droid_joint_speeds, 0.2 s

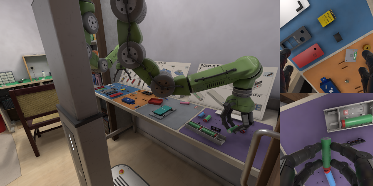R joints 54 -1 33 75 129 135 4, 328 -542 60, 1 -1 -100, 32 95 -1, 13, tips 18 -14 146, 18 14 146, -18 14 146, -18 -15 146. L joints 24 -28 73 67 121 147 -119, 411 343 138, 0 0 -100, 81 -59 0, 126, tips 18 74 147, 18 -74 147, -18 -74 147, -18 74 147. Torso joints 814. Base. Camera -280 -604 409, 65 68 -34, 71 -70 -6

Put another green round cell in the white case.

[-0.14, -0.50, 0.04, 0.66, -0.28, 0.40, 1.51, 1.00, 0.000, 0.000, 0.000, 0.000, 0.000, 0.000, 0.000, 0.000, 0.000, 0.000, 0.000, 0.000, -0.01, 0.00, 0.00, 0.00, 0.00, 0.00, 0.01, 0.00, 0.000, 0.000, 0.000, 0.000, 0.000, 0.000, 0.000, 0.000, 0.000, 0.000, 0.000, 0.000, 0.000, 0.000, 0.000, 0.00]
